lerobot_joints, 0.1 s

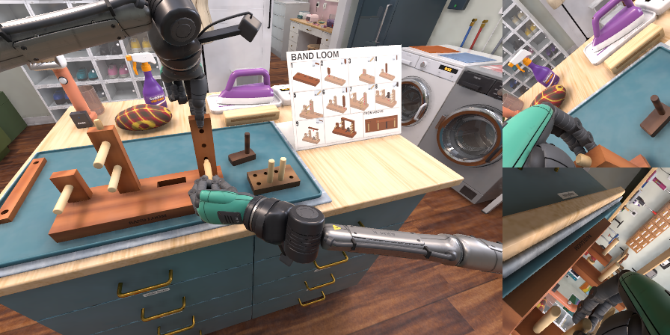R joints 63 46 -82 128 -10 -29 -23, 477 52 98, 96 26 -6, -27 95 -17, 5, tips 16 37 124, 24 56 125, 5 56 125, -10 43 56, -22 42 51. L joints 110 31 -86 95 66 -90 74, 569 72 199, 0 -1 -100, -98 -21 0, 14, tips 14 -30 124, 23 -60 125, 5 -60 125, -10 -43 56, -22 -42 51. Torso joints 244. Base. Head -4 33. Camera 143 -6 417, 76 -6 -65, -7 -100 1
{"right_j1.pos": 63.1, "right_j2.pos": 46.5, "right_j3.pos": -81.9, "right_j4.pos": 127.7, "right_j5.pos": -9.7, "right_j6.pos": -28.7, "right_j7.pos": -22.8, "right_grip.pos": 5, "right_thumb_x.pos": 15.5, "right_thumb_y.pos": 36.6, "right_thumb_z.pos": 123.7, "right_index_x.pos": 24.5, "right_index_y.pos": 56.4, "right_index_z.pos": 125.3, "right_middle_x.pos": 5.4, "right_middle_y.pos": 56.4, "right_middle_z.pos": 125.0, "right_ring_x.pos": -10.1, "right_ring_y.pos": 43.1, "right_ring_z.pos": 55.7, "right_little_x.pos": -21.9, "right_little_y.pos": 42.1, "right_little_z.pos": 51.2, "left_j1.pos": 109.9, "left_j2.pos": 31.3, "left_j3.pos": -86.0, "left_j4.pos": 95.3, "left_j5.pos": 66.4, "left_j6.pos": -89.8, "left_j7.pos": 74.4, "left_grip.pos": 15, "left_thumb_x.pos": 13.8, "left_thumb_y.pos": -30.4, "left_thumb_z.pos": 124.5, "left_index_x.pos": 22.8, "left_index_y.pos": -59.6, "left_index_z.pos": 125.2, "left_middle_x.pos": 5.4, "left_middle_y.pos": -60.1, "left_middle_z.pos": 125.2, "left_ring_x.pos": -10.4, "left_ring_y.pos": -43.2, "left_ring_z.pos": 55.9, "left_little_x.pos": -22.0, "left_little_y.pos": -41.9, "left_little_z.pos": 50.9, "t1.pos": 243.9, "forward.pos": 0.0, "left.pos": 0.0, "turn_left.pos": 0.0, "pan.pos": -3.8, "tilt.pos": 33.1}

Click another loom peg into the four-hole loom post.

{"right_j1.pos": 65.8, "right_j2.pos": 46.5, "right_j3.pos": -83.0, "right_j4.pos": 126.8, "right_j5.pos": -6.2, "right_j6.pos": -27.5, "right_j7.pos": -23.5, "right_grip.pos": 0, "right_thumb_x.pos": 18.2, "right_thumb_y.pos": 56.4, "right_thumb_z.pos": 115.7, "right_index_x.pos": 22.0, "right_index_y.pos": 45.4, "right_index_z.pos": 121.0, "right_middle_x.pos": 5.6, "right_middle_y.pos": 45.9, "right_middle_z.pos": 119.8, "right_ring_x.pos": -10.4, "right_ring_y.pos": 42.6, "right_ring_z.pos": 55.8, "right_little_x.pos": -21.4, "right_little_y.pos": 41.7, "right_little_z.pos": 52.0, "left_j1.pos": 109.8, "left_j2.pos": 31.4, "left_j3.pos": -86.0, "left_j4.pos": 95.4, "left_j5.pos": 66.3, "left_j6.pos": -89.7, "left_j7.pos": 74.4, "left_grip.pos": 0, "left_thumb_x.pos": 16.7, "left_thumb_y.pos": -52.7, "left_thumb_z.pos": 117.3, "left_index_x.pos": 21.1, "left_index_y.pos": -46.6, "left_index_z.pos": 120.3, "left_middle_x.pos": 5.2, "left_middle_y.pos": -50.4, "left_middle_z.pos": 121.2, "left_ring_x.pos": -10.8, "left_ring_y.pos": -42.8, "left_ring_z.pos": 55.5, "left_little_x.pos": -21.2, "left_little_y.pos": -41.1, "left_little_z.pos": 51.6, "t1.pos": 243.8, "forward.pos": 0.0, "left.pos": 0.1, "turn_left.pos": 0.0, "pan.pos": -3.8, "tilt.pos": 33.1}
